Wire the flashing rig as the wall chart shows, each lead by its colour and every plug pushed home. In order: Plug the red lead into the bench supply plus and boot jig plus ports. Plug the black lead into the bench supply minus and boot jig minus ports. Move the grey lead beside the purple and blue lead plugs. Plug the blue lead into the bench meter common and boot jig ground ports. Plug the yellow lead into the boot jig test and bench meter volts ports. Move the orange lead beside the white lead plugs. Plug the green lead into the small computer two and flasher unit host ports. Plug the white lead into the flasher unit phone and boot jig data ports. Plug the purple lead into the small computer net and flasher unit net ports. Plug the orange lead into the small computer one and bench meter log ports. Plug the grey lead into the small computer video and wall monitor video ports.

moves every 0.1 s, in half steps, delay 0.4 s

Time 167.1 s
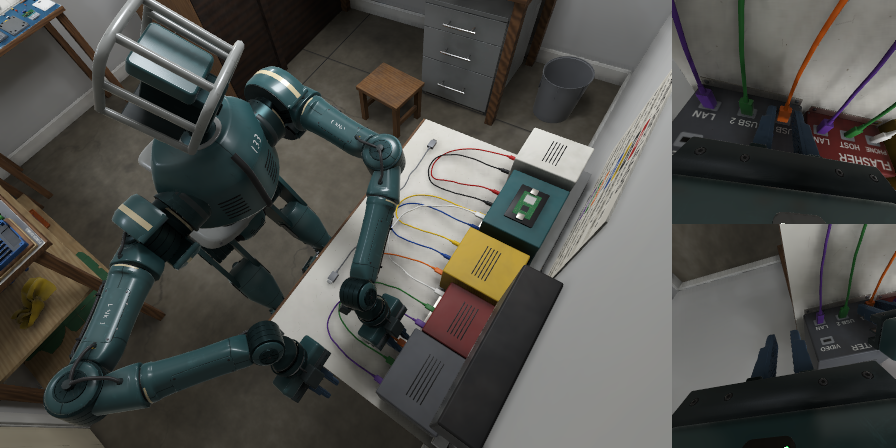C560 R461718278540588474559498581019e370653271 L502737305539588473559498581023e498668390

R499498535500520500500 L511454579500480500500
R499498544499524502500 L520462592502476501500
R497498547499526502500 L525470599502472501500
R497498547500526500500 L526474602500472500505
R497500547502526501500 L526480602500472500500
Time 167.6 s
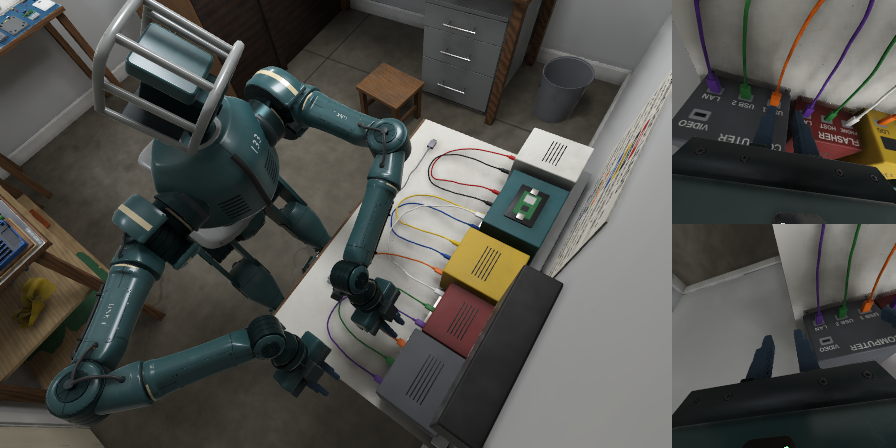C560 R461717281538588472563498577028e372652271 L500726313541588475554498584023e502661396

R498500550501526503500 L527488604502470501500
R498500550499526502500 L527496604502470501500
R498500550500528500500 L529500605500470500500
R496502549500528500500 L529500605500470500500
R496502549500528500500e558488522 L527502604502470501500
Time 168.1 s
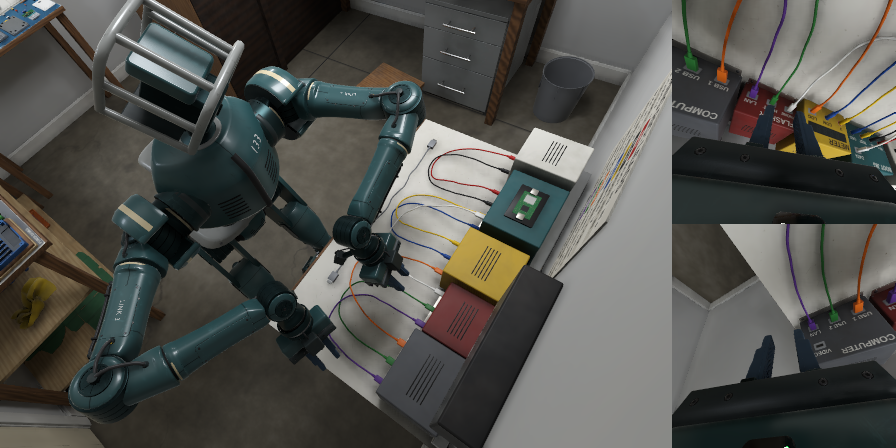C560 R461717293530588463580498560028e384650273 L506717339545588485533499594028e511654414

R499500548502528501500 L527502604502472501500
R499500548501528503500 L527502604500472500500
R498500550499528502500 L527502604500470500500
R496500549500528500500 L527500604502470501500
R496504549500528500500 L527500604502472501500
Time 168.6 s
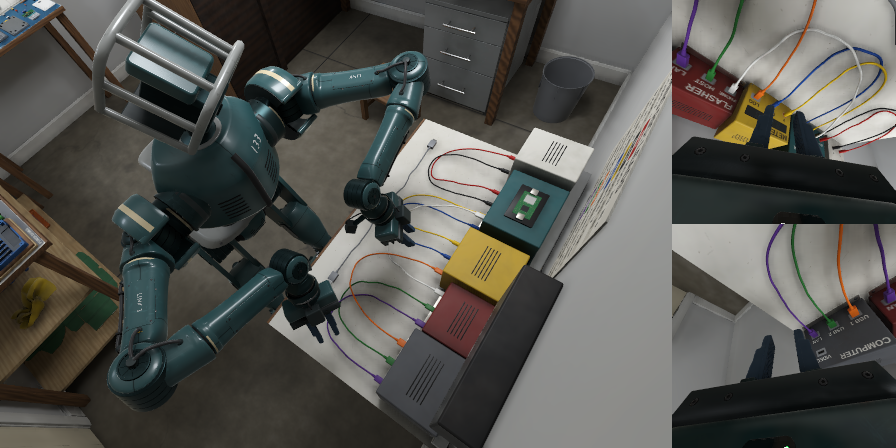C560 R460717306520588457592498538028e400648277 L513717367547588498506499600028e516653436

R496508549502526501500 L525500603500472500500e473506592
R498512550502526501500 L525502603501470498500e469506592
R498516550500528500500 L526500602501470498500
R499520548499528502500 L528502603500472500500
R498520550499526502500e544506541 L527504604500472500500
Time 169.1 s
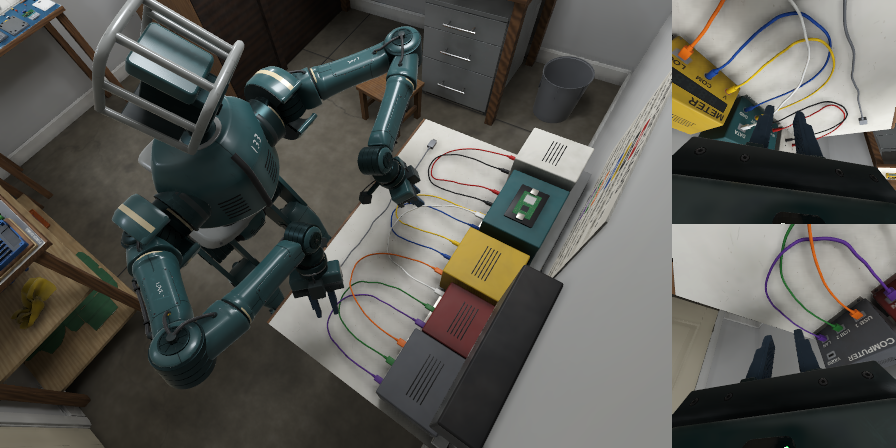C560 R459717320507588453599499513028e415647286 L520717395545589510480499598028e513656461

R496520549502526501500e540494546 L526512602500472500500
R497518547500526500500e535496542 L525520599500472500500
R498518546500526500500e533510538 L525530599502472501500
R498518546502526501500e527518531 L524536596501472498500
R497520543502526501500 L523538591501474498500
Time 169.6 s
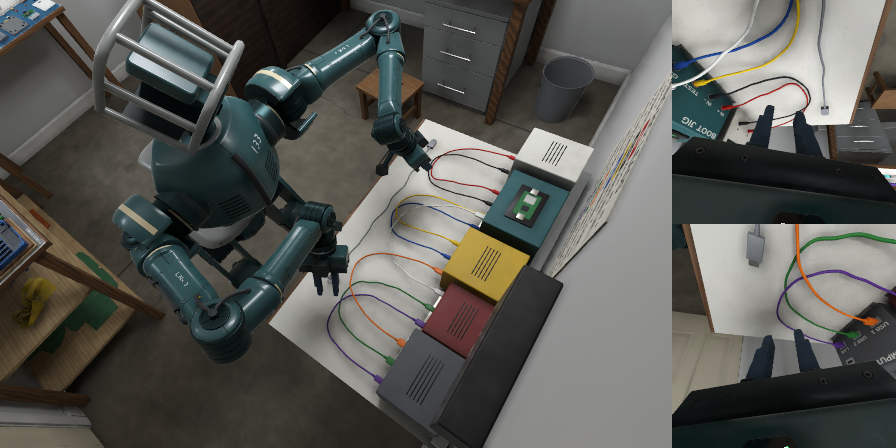C560 R459721333494588453599500488028e428651296 L526717423542588521455500589028e502660486

R498524541500526500500 L522542584500474500500
R500534533500526500500 L519546567500472500500
R498544521500528500500 L512552544500472500500
R499542511500522500500 L507546521500476500500
R500532504503516499500 L504536506500484500500
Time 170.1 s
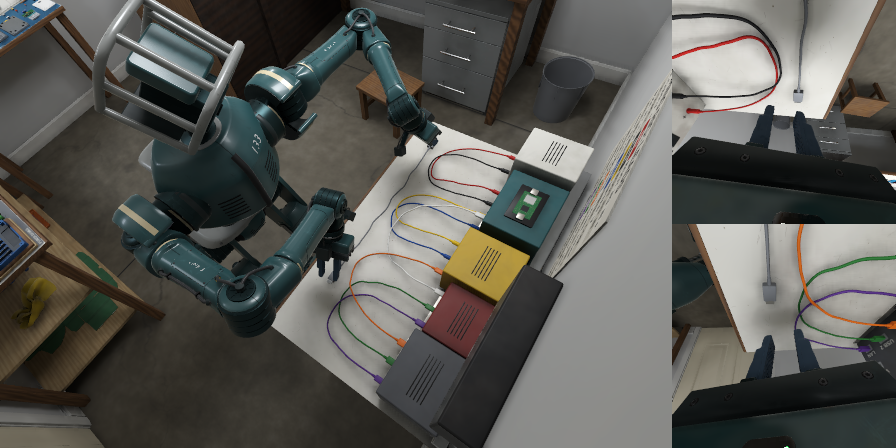C560 R458726345483588456593500464028e437653306 L533726449535588531434500575028e487667502

R500520500501510498500 L499520502500490500500
L498506499
R500502500500500500500
hold
hold
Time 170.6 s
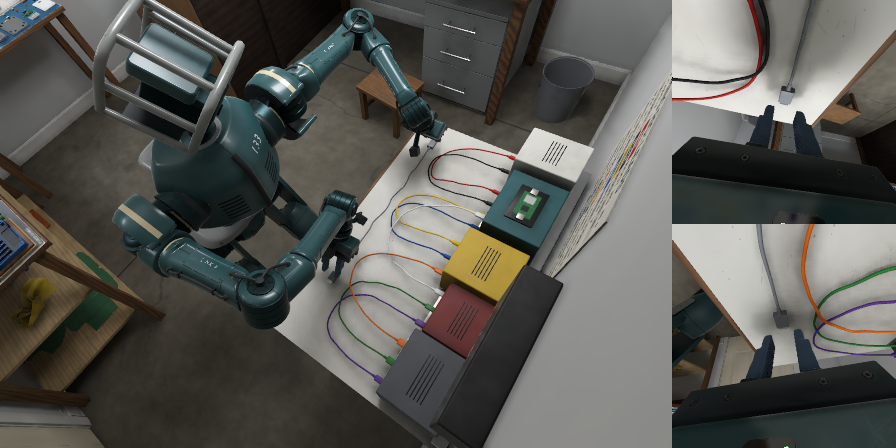C560 R458736351474588461583500445028e440661310 L535738460527588538419500558028e486667503

R502504501 L501506498
R503512504500498500500 L500514496
R504522506 L499524493
R504528506 L498528495
R503526504 L500526496
R500520500 L501520498
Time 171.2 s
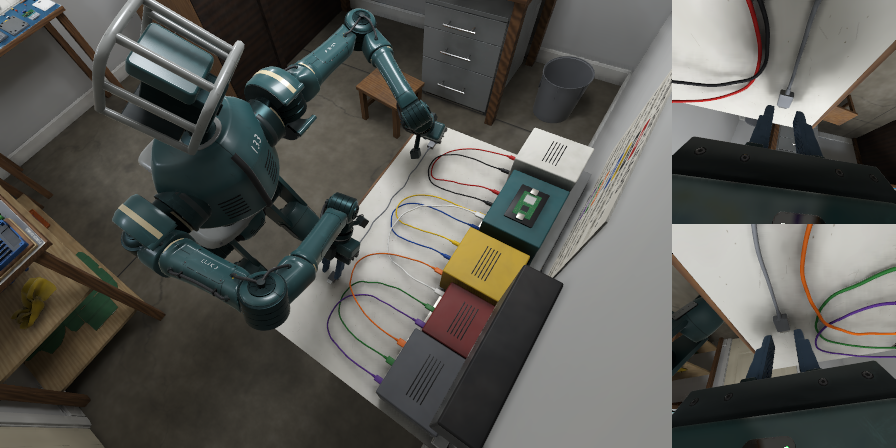C560 R458737351473588461582500443028e440662310 L535739460527588539418500557028e487667502

R500512500 L500512500
hold
hold
R500502500502498501472 L500504500499500502472
hold
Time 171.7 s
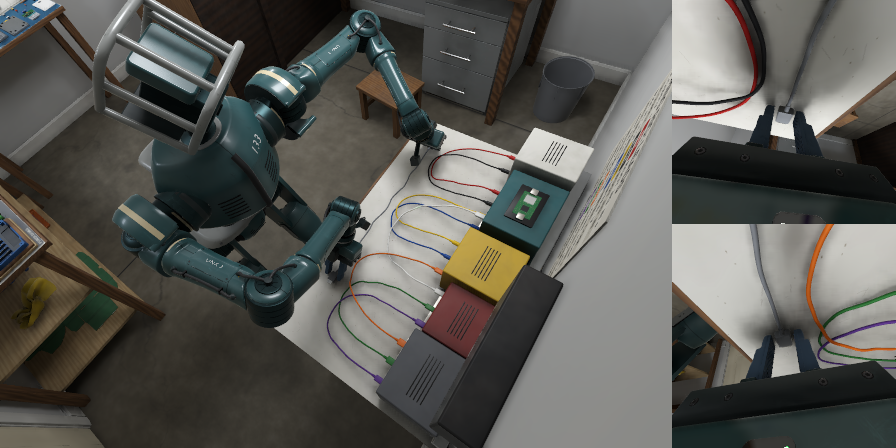C560 R458744352474588461583500444028e441665312 L535745459527588539418500557028e490667500

R500502500500500500500 L501502498498500499500
hold
hold
hold
R499492502 L503494499
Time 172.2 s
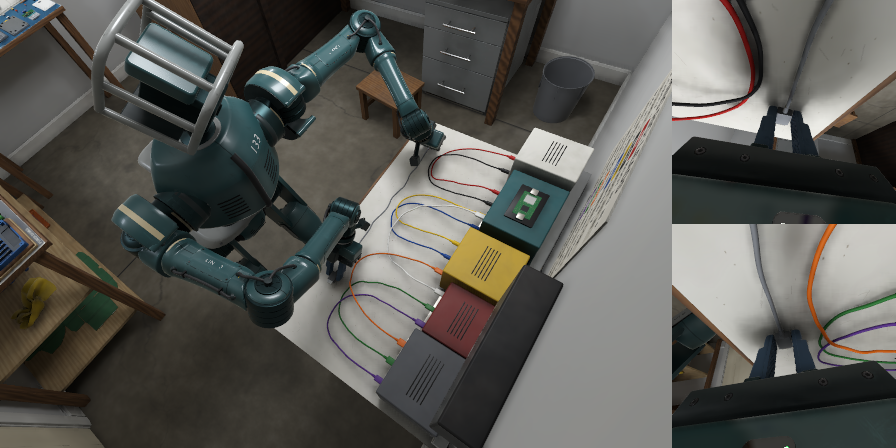C560 R459744352474588461583500445020e441666312 L535745459526588539418499557019e490667500

R499482502 L501484498
R504464497500498500500 L498464490500504500500
R504452491500494500500 L495448478500508500500
R506444483500488500500 L494438457500512500500
R507442477500484500500 L493434441502516501500
R509442471500482500500 L493432428502518501500
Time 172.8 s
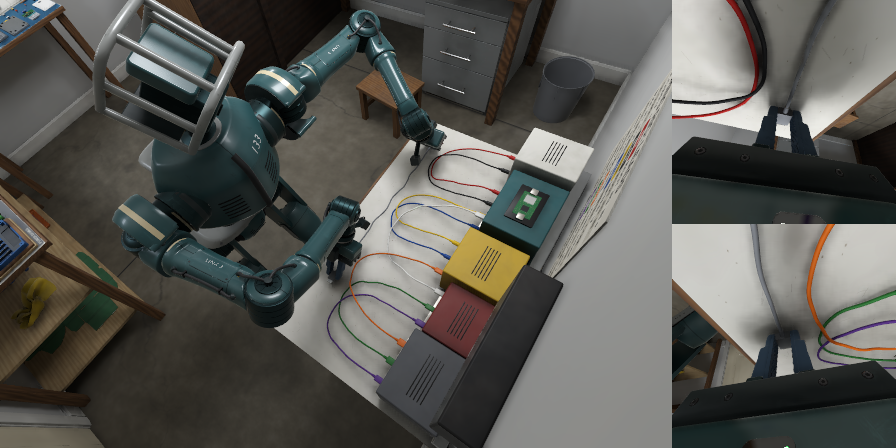C560 R459742352474588461583500444019e441665312 L535744459527588538418500557019e489667500

R509442467500480500500e489478490 L493434423500520500500e539476461
R509444467500478500500e476448480 L493438419500524500500e540470455
R510446465500478500500e474428490 L492440416500524500500
R511446463500476500500e472438489 L491448413502524501500
R511448463499476502500 L491454409500526500500
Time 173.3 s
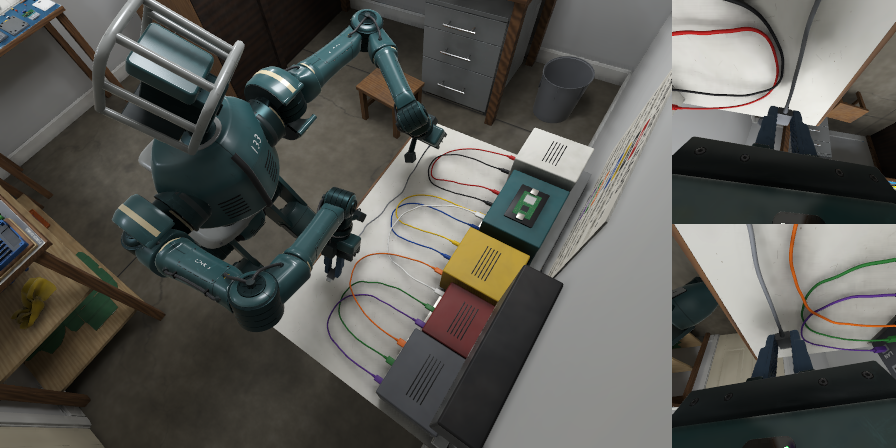C560 R460728347479589459589500454019e438655308 L534728446531588535425500566019e493665497

R510454461500476500500 L493460405500526500500
R511462459500476500500 L492466403500526500500
R513474460500474500500 L491476400500528500500
R513486460498472499500 L492486398500528500500
R513494460498472499500 L492494398500528500500
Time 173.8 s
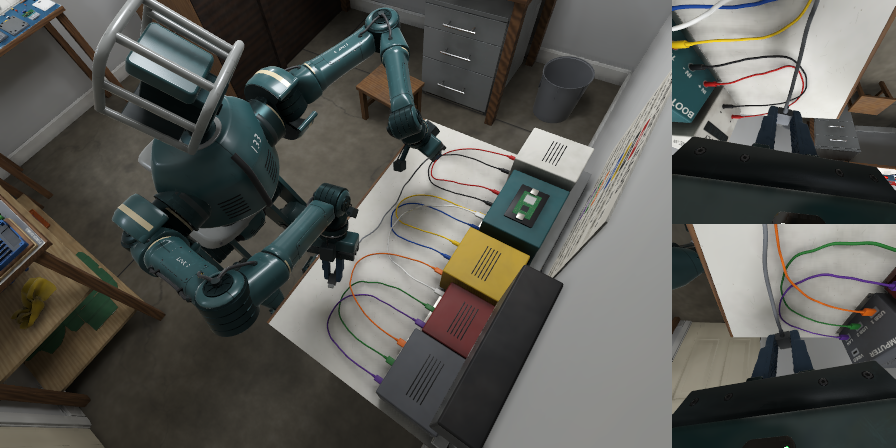C560 R463713338488588455597500474019e431641303 L532712423538588528442499581019e504657482

R513498460500474500500 L491496395500530500500e518482417
R514500458500474500500 L490494397500530500500e512478421
R511500459500474500500 L491486400499528502500e507486421
R511500459500474500500 L490476402499528502500e503486426
R512500461500474500500 L492470403500528500500
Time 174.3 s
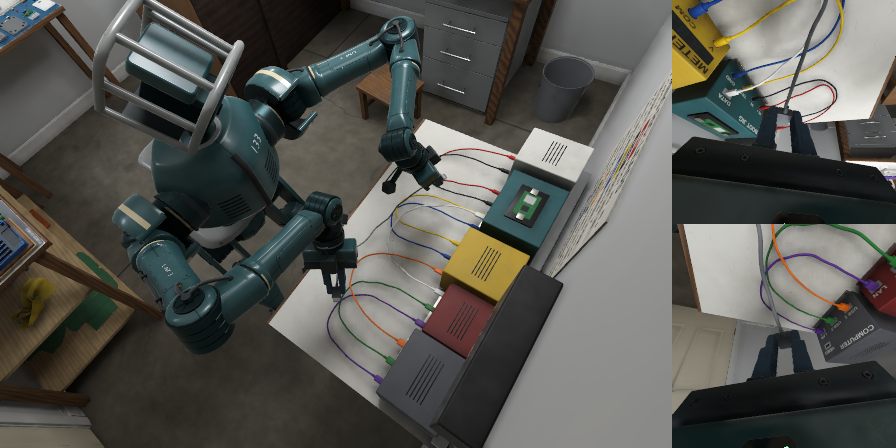C560 R466707327499588453600500499019e423638295 L530707396544588518464499593019e513651461

R512500461500474500500 L492462403498528499500
R512500461500474500500e465514472 L492460403498526499500
R512502461499474497500 L491460404500526500500
R510502461499474497500 L491462404500528500500
R512502461500476500500 L491460404498528499500
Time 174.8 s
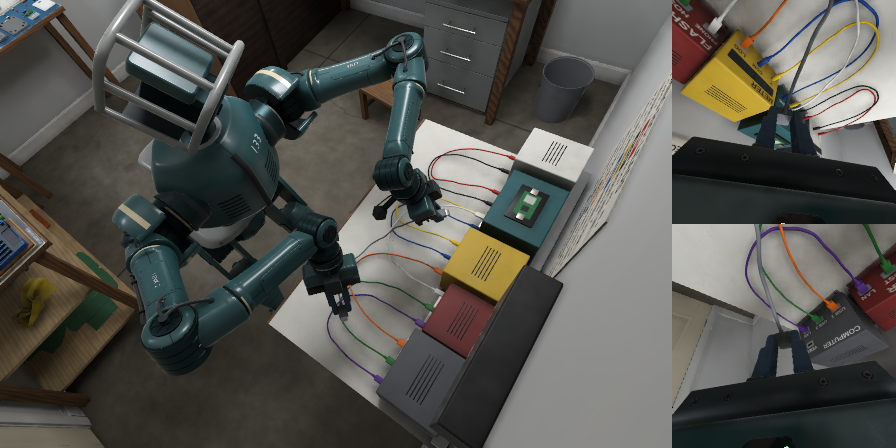C560 R470707316510588454597501523019e414639288 L528702369546588506490498599019e514646439

R512504461500476500500 L491460404498526499500
R512506461500474500500 L493460405500526500500
R510504461500474500500 L493462403500528500500
R512498461500474500500 L492462403498528499500
R512494461498474499500 L491462404498526499500
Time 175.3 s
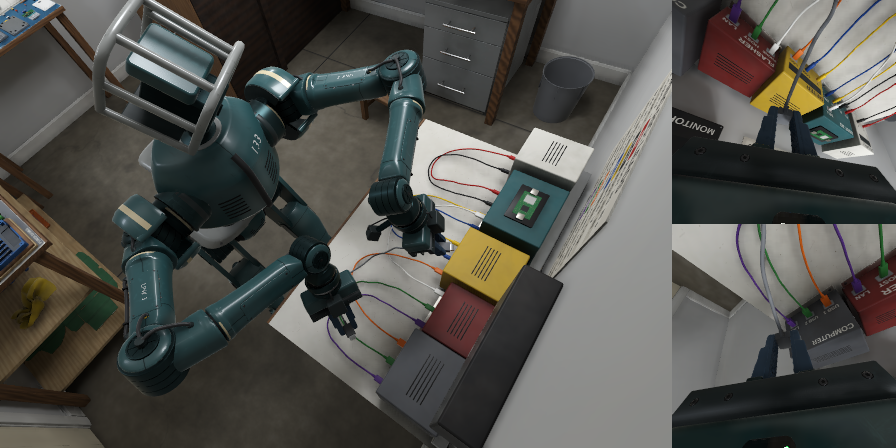C560 R473707305521588458589500545019e405642281 L526691343546589495515498599019e510643420

R512490461498476499500 L493462405498526499500
R512492461500476500500 L494468411499526497500
R516498468500476500500 L502482428499526497500
R517506475500478500500 L506494445500524500500
R514510485500484500500 L510504469500516500500
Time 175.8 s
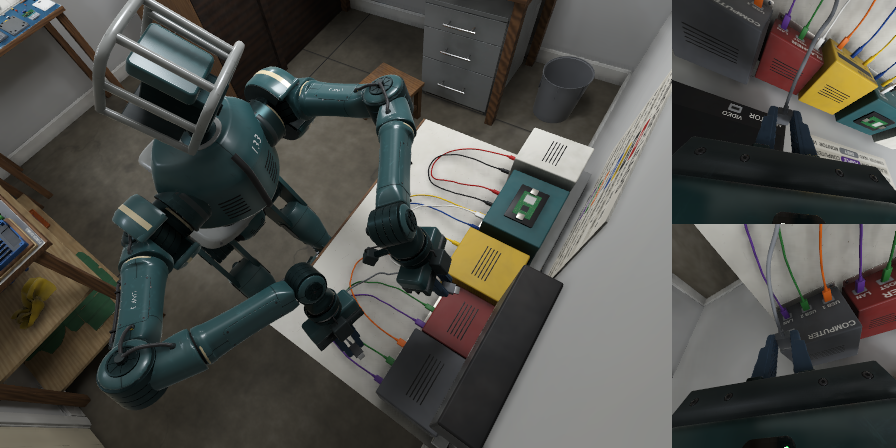C560 R476708295530588464575501566019e396645277 L524681317543589484538498592019e501641401

R509508491501490498500 L509508486498510499500
R504504497 L508506497
L504502500
hold
hold
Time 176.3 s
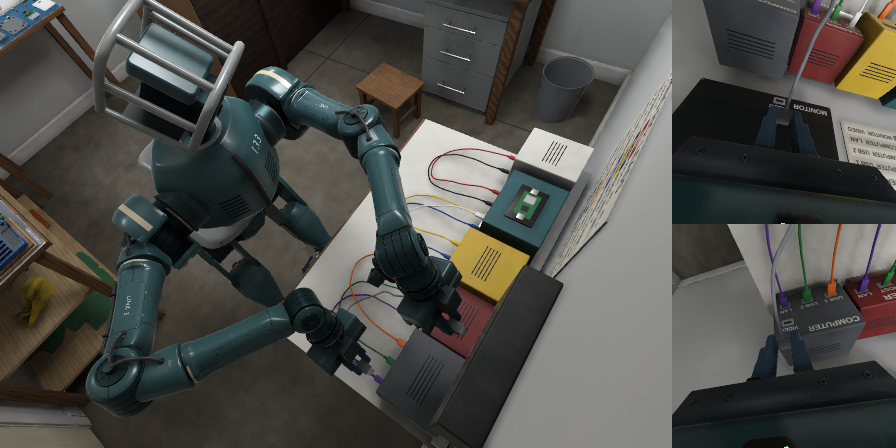C560 R480708287537588471561501579019e391647275 L525677300539589475557498582019e489643386

R500500500
hold
R500504500 L500504500
R502516501 L501514498
R504532502 L502530496
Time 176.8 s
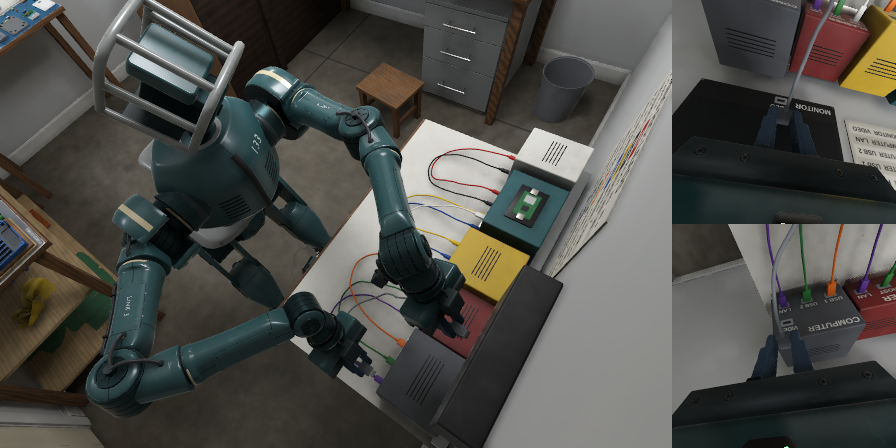C560 R480708287538588472560500580019e391648274 L526677299539588474559498581019e489643386

R504548502499500502500 L503546495
R504556500 L503554493
R507554499 L506550492
R510542498 L508542493
R512524494 L511526492
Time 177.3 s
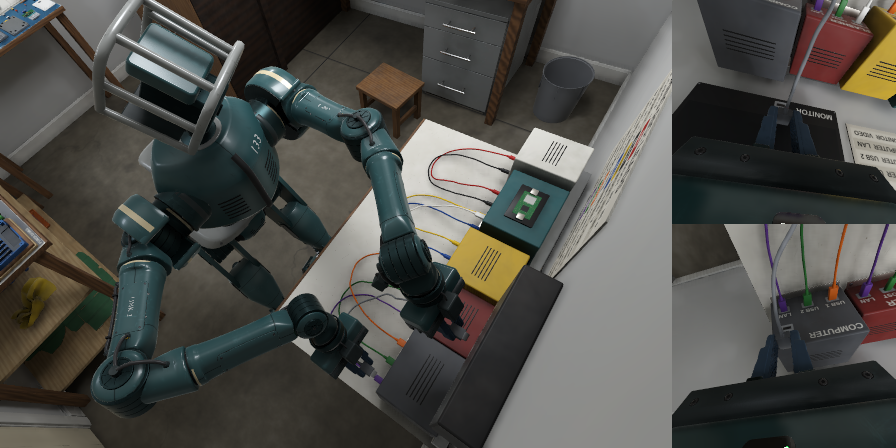C560 R481713287538588472560500580019e392649274 L526682299539588474559498581019e490645386

R511512492 L512512490
R513504491e510498503 L512502488
R512500493e507492503 L512502490
R510500494 L511502492
R508500493 L512504494
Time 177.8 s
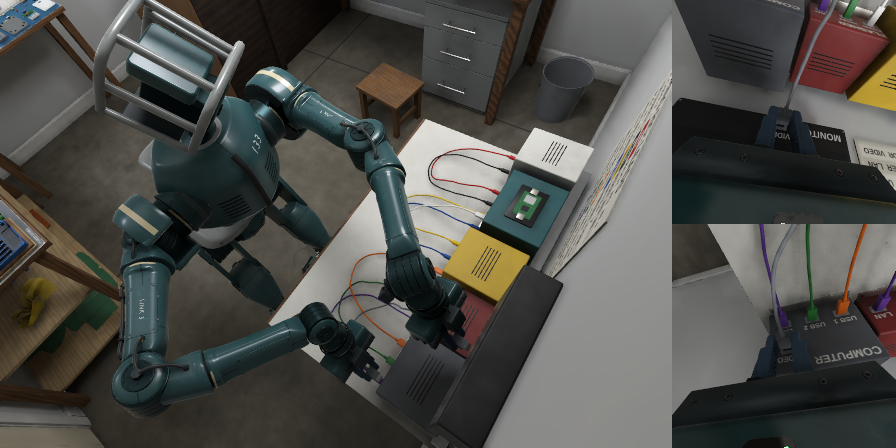C560 R483724286537588471560501580019e396655274 L528692297539588474559498581019e491651385

hold
R507500495 L509504495
hold
hold
L510504494
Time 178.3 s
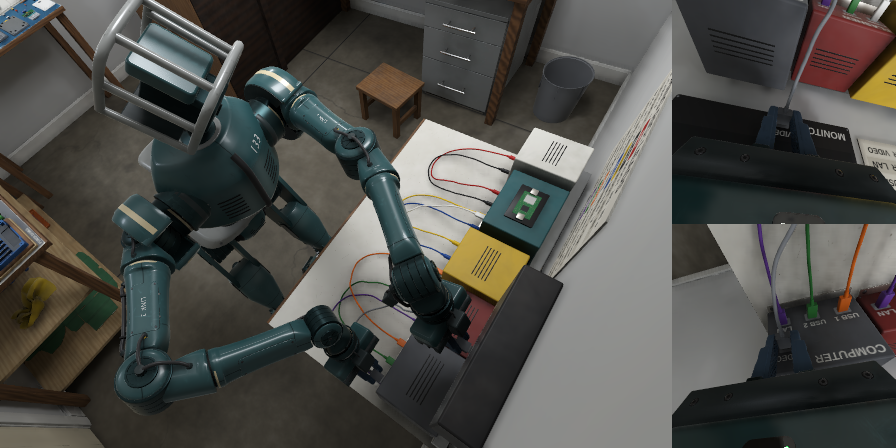C560 R485724285537589472559501580019e397654275 L529692295539589474559498581019e486652381

L512504493
L512504493
hold
L509504495
hold
L509504495
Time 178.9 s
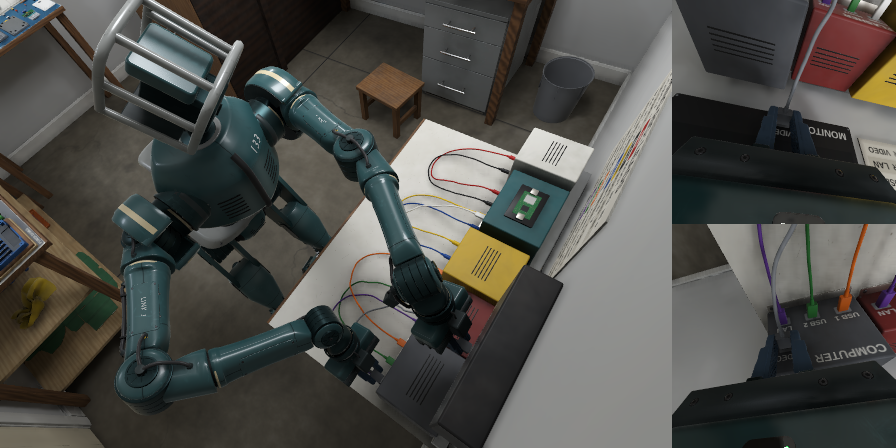C560 R485724285536589472560501580019e398654275 L530692295539589474559498581019e485652380

hold
hold
R510500494 L510504494
R513500491 L513504491
R517500488 L517506488
R518500486 L520508487498500499500e444510464
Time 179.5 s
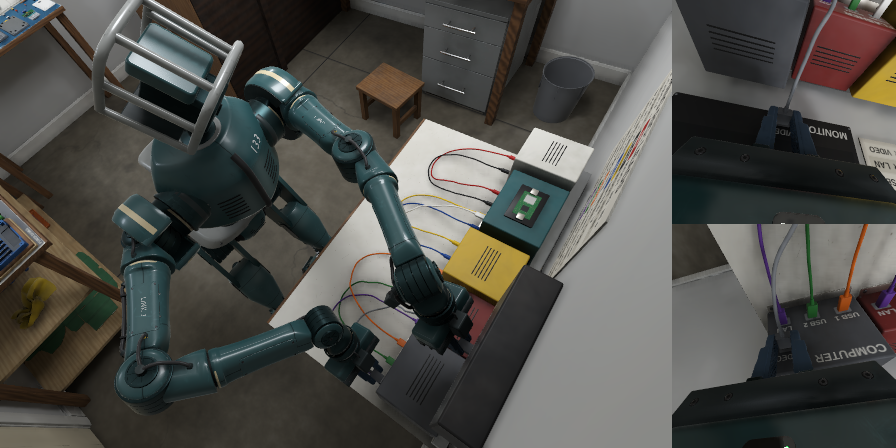C560 R485724285536589472560501580019e398654275 L530692295539588474559498581019e485652379

R517500488
L517506488e498504495
R507500495 L513504491
R503500499 L509504495
R499500502 L505504498
